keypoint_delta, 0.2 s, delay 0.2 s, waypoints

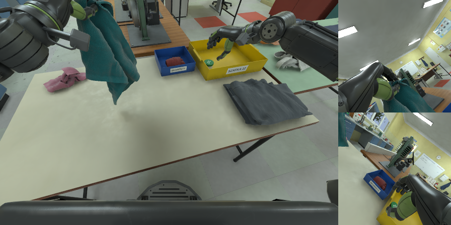R 195 304 541, -21 93 29, -51 -36 78, 50, tips 15 15 124, 21 79 125, 4 79 125, -13 79 122, -27 82 109. L -200 114 431, 16 47 87, -9 88 -46, 5, tips 17 -41 122, 21 -60 125, 4 -62 126, -13 -56 122, -28 -57 109. Base. Head 0 54. Camera 516, 0 81 59, 100 0 0

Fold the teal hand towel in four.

R489487473489499515483489505t500500500i500500500m500500500r500500500l500500500 L494467491509475514507481506t499490496i499510496m500504498r501501499l500499500 B500500500
